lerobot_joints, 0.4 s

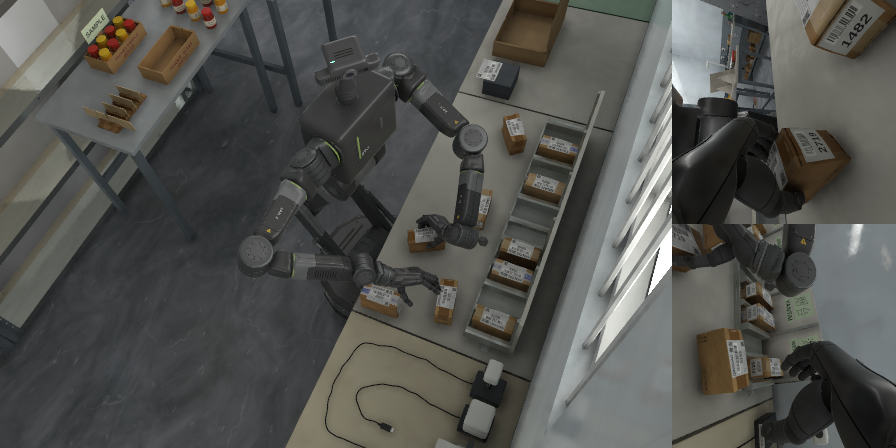R joints 116 81 -135 121 -122 15 168, 451 -298 193, 56 -9 -82, 43 88 20, 69, tips 15 5 124, 21 89 125, 4 89 125, -12 90 121, -27 91 109. L joints 71 -5 -100 57 -65 105 2, 317 -59 59, -43 -35 -83, 63 -77 0, 52, tips 16 -12 125, 21 -79 125, 4 -79 125, -13 -79 122, -27 -89 109. Torso joints 368. Base. Camera 862 -909 1888, -39 34 -86, 79 60 -12
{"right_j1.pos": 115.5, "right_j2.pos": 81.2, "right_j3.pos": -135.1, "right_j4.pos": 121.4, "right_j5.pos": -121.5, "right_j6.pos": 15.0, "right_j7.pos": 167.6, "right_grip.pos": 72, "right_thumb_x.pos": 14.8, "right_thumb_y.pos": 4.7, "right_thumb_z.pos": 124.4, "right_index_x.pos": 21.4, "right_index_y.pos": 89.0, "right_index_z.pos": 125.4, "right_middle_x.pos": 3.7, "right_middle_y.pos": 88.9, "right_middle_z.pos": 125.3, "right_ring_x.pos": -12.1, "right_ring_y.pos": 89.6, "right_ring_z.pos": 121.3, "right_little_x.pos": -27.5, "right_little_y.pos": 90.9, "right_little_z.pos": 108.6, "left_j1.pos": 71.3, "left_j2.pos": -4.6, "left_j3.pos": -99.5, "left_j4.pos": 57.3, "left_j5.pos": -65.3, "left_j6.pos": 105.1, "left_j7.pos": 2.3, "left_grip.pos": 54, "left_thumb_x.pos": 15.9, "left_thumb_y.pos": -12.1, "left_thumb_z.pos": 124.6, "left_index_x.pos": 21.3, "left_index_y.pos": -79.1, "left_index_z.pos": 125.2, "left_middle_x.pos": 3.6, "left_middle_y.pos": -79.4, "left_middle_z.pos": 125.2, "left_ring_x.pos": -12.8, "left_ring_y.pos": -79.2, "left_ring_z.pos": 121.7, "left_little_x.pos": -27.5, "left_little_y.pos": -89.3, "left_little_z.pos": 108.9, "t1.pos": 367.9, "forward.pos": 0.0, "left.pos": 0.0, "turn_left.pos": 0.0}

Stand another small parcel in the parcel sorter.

{"right_j1.pos": 115.5, "right_j2.pos": 81.2, "right_j3.pos": -135.0, "right_j4.pos": 121.5, "right_j5.pos": -121.7, "right_j6.pos": 15.1, "right_j7.pos": 167.8, "right_grip.pos": 72, "right_thumb_x.pos": 14.9, "right_thumb_y.pos": 4.4, "right_thumb_z.pos": 124.4, "right_index_x.pos": 21.4, "right_index_y.pos": 89.2, "right_index_z.pos": 125.4, "right_middle_x.pos": 3.7, "right_middle_y.pos": 88.2, "right_middle_z.pos": 125.4, "right_ring_x.pos": -12.1, "right_ring_y.pos": 89.8, "right_ring_z.pos": 121.3, "right_little_x.pos": -28.2, "right_little_y.pos": 90.5, "right_little_z.pos": 108.7, "left_j1.pos": 76.9, "left_j2.pos": 4.9, "left_j3.pos": -94.2, "left_j4.pos": 70.1, "left_j5.pos": -58.8, "left_j6.pos": 105.0, "left_j7.pos": 14.1, "left_grip.pos": 39, "left_thumb_x.pos": 15.7, "left_thumb_y.pos": -24.7, "left_thumb_z.pos": 122.6, "left_index_x.pos": 21.2, "left_index_y.pos": -71.8, "left_index_z.pos": 124.4, "left_middle_x.pos": 4.1, "left_middle_y.pos": -75.4, "left_middle_z.pos": 124.5, "left_ring_x.pos": -12.8, "left_ring_y.pos": -76.8, "left_ring_z.pos": 121.6, "left_little_x.pos": -27.4, "left_little_y.pos": -87.4, "left_little_z.pos": 108.9, "t1.pos": 368.0, "forward.pos": 0.0, "left.pos": 0.0, "turn_left.pos": 0.0}
